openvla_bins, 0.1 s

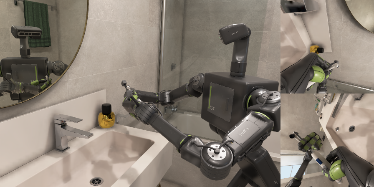R 23 78 1084, 73 8 -68, -55 66 -51, 19, tips 14 30 124, 19 63 125, 4 63 125, -12 62 121, -28 60 110. L -32 -2 1045, 17 -58 80, 79 -40 -46, 0, tips 16 -44 123, 24 -49 125, 6 -45 123, -10 -42 56, -22 -42 51. Camera 509, 2 -97 -24

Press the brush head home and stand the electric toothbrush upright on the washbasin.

128 128 128 128 128 128 11 128 128 128 128 128 128 128 128 128 128 128 128 128 128 128 129 129 129 128 128 128 0 128 128 128 128 128 128 128 128 128 128 128 128 128 128 128
